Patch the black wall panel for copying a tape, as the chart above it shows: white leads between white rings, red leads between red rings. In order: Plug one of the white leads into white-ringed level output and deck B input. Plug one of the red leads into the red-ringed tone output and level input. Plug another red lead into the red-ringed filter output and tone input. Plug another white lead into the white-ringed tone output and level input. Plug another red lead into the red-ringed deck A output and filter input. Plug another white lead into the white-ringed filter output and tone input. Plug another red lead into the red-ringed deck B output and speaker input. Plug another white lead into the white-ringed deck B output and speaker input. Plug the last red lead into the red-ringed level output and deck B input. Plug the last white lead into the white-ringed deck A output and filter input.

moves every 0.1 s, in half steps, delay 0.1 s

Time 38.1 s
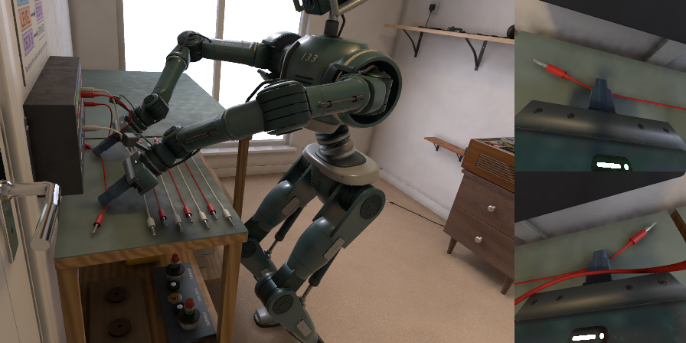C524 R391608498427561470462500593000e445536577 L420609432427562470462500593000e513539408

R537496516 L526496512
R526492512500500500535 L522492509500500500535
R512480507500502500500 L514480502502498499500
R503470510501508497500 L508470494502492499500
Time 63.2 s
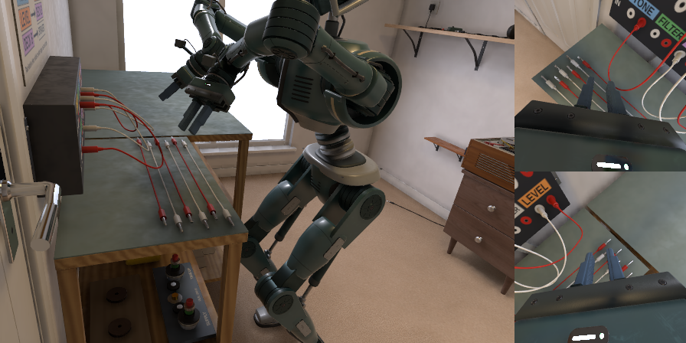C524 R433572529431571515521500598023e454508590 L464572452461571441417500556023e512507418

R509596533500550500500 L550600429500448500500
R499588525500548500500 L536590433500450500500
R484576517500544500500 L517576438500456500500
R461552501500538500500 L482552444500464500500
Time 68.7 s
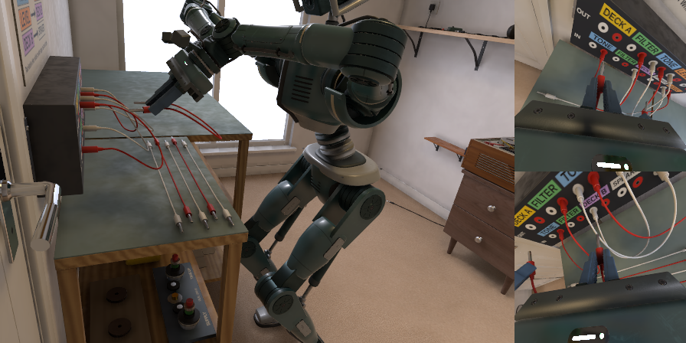C524 R436560470439569461472527592013e450510563 L444553434429569486455472585012e542511395

R447550441494492501500 L449516491502508504500
R446558453 L460528495
R450556462 L468528498
R462546472500500500500 L477522498
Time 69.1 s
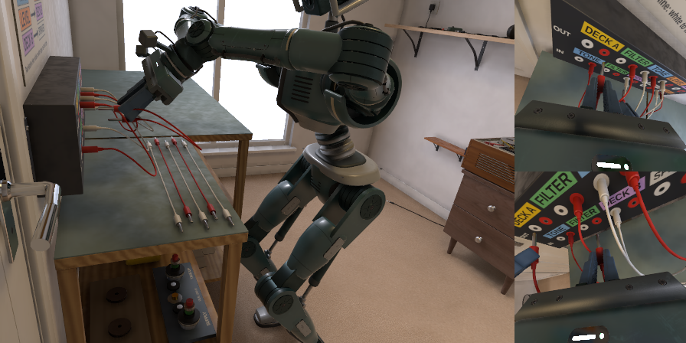C524 R426569457443567453464531588013e449518555 L432555432426567493464469588012e537514396

R473532482 L486516498
R487516491 L493508499
hold
R498502501
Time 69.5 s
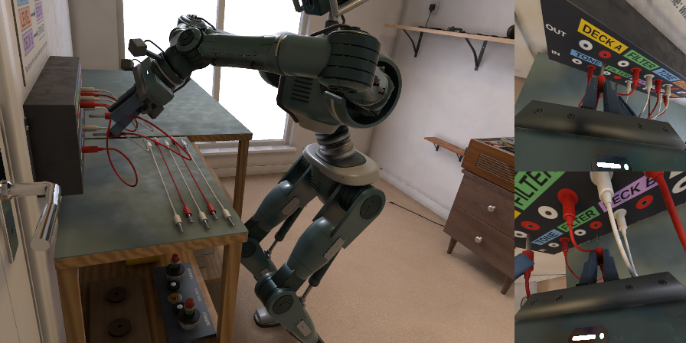C524 R420575452443567453464531588013e448523551 L428558432426567493464469588012e534516397

hold
hold
hold
hold
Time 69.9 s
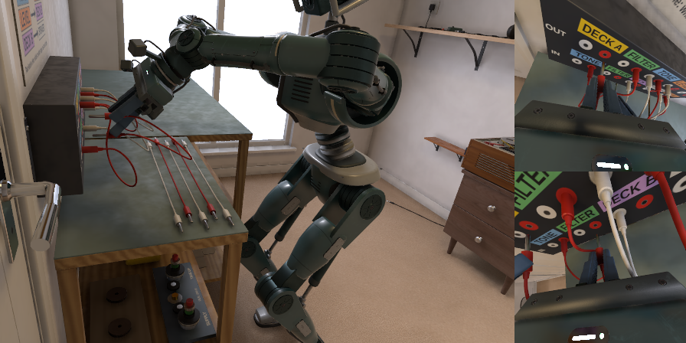C524 R420576452443567453464531588013e448523551 L428558432426567493464469588012e534516397

R489500496 L491500495
R477500493 L483500493
R474500493 L478502491
R479500493 L479500493
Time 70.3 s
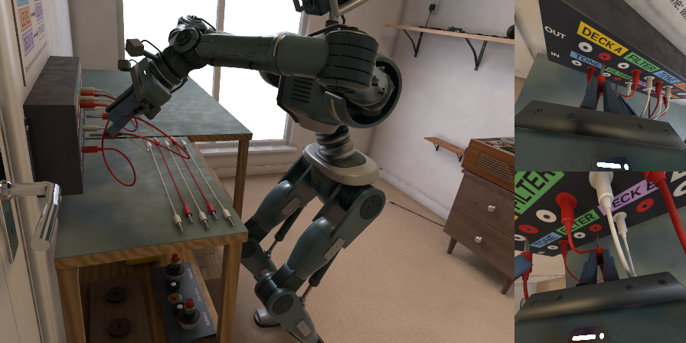C524 R418576451443567453464531588013e448524550 L427558431426567493464469588012e533516397

R480500490 L478498491
R477500489 L477500489
R471502490 L474500488
R471502490 L472500487
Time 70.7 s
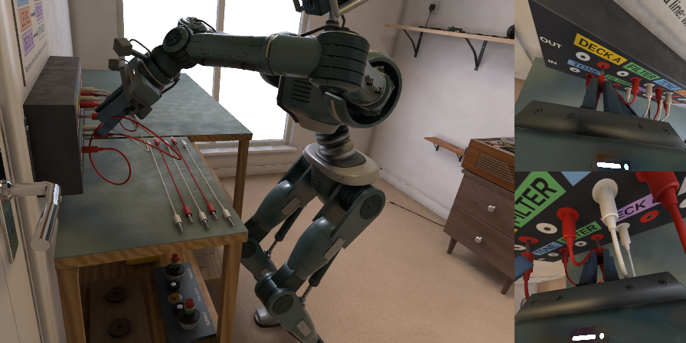C524 R413575449443567453464531588013e449525549 L422558429426567493464469588012e530516399

R468502489 L469500486
R468502489 L469500486
R465502488 L466500485
R465502488 L466500485
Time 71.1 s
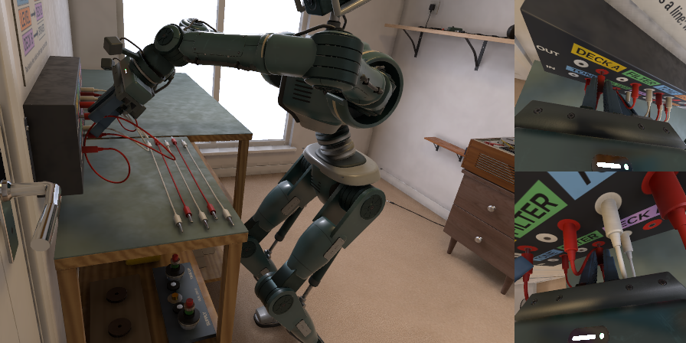C524 R410575448444568454464531588013e449526546 L419558428427568494464469588012e527517400

L477500489
hold
hold
hold
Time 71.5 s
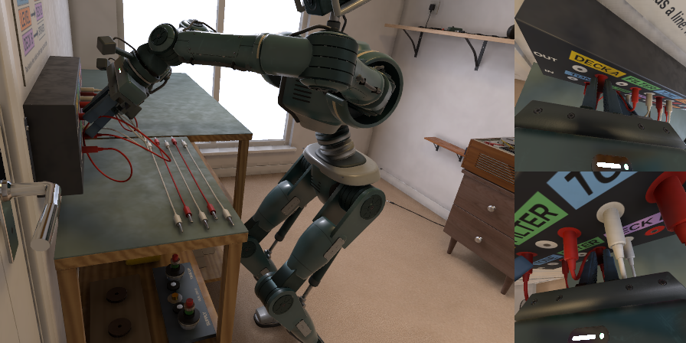C524 R408575447444568454464530588013e449527545 L417558427427569494464469588012e526517401

hold
hold
hold
L480500492
R488500497 L488500495
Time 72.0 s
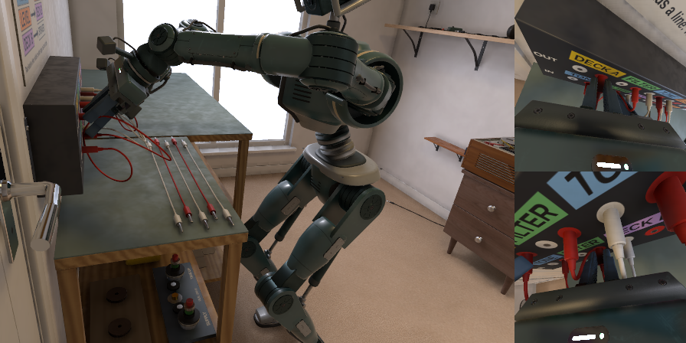C524 R408575447444568454464530588013e449526545 L417558427427569494464469588012e526517401

R495500498499500503514 L495498498500500504514
R497500499 L496498497
hold
L500502500
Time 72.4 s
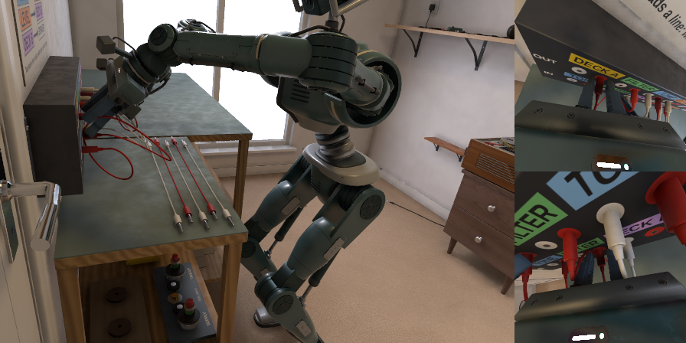C524 R408575447443568454464530588026e449526546 L417558427426568494464469588025e527517400

hold
hold
R500500500
R510490506 L507494501
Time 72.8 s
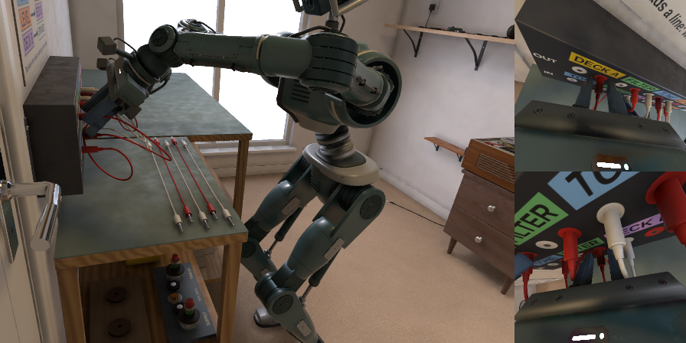C524 R408575447443567453464530588026e449526546 L417558427426567494464469588026e527517400

R520478515 L517488503e514484497
R539460530 L532478507e523480493
R556446542 L543470510499500498500
R566436548 L549466509
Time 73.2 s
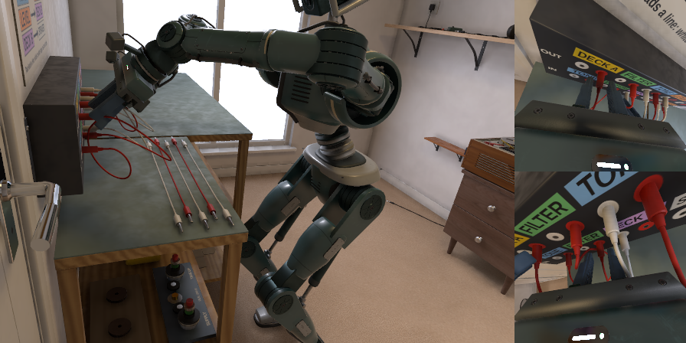C524 R414570452443567453464530588026e449523550 L421555428426567494464469588026e530515399

R569436551501500497497 L554468510501500497497
R568444558503504496500 L561474510501496497500
R565458566505510497500e513452540 L571486512498490496500
R561482579508520498500 L587510513496480493500
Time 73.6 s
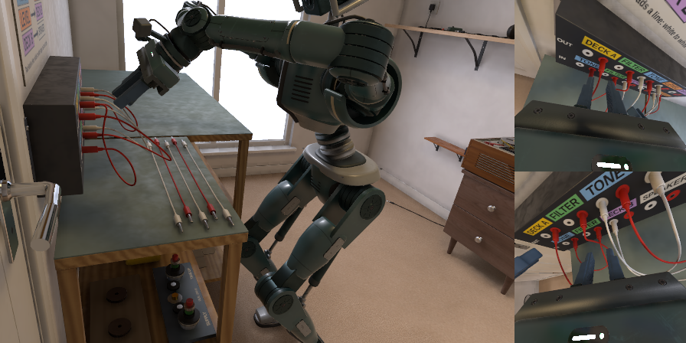C524 R428557463442568455466530589023e449513560 L433549430427568492462469587023e538512396

R554506592511530499500 L601532515493470490500
R547524602513538498500 L611548517493462490500e518484500
R545534607514542497500 L615556517492458488500e506482504
R536544605514546497500 L605564509492456488500e484486512
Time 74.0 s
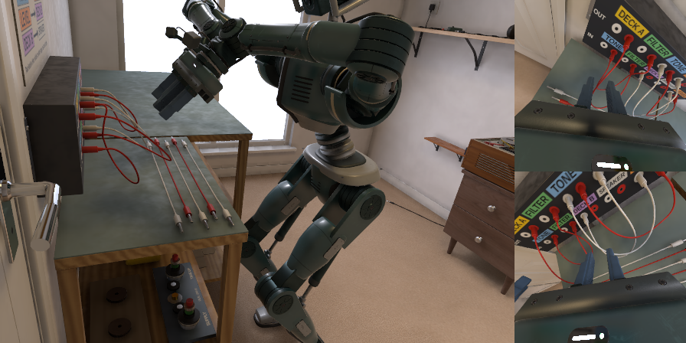C524 R439559482435571473486524596023e452506566 L455556433435572474442476578023e544510395

R523558602514546497500 L588572502489456487500
R506572599516546497500 L564580494489454487500
R492582597516548497500 L544586485489454487500
R486588594517548498500 L533592482489452487500
